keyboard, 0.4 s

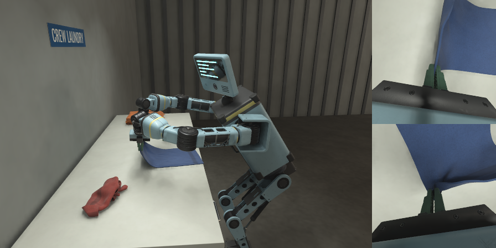R -290 546 1557, -5 100 -1, 4 -1 -100, 5. L -273 556 1344, -10 94 33, 99 7 8, 4. Base. Camera 1489, -1 29 96, 100 2 0

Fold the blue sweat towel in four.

R> d27 r32 w1 k1 q1 j6 x1 L> d41 r31 w3 k1 q5 j8 z2
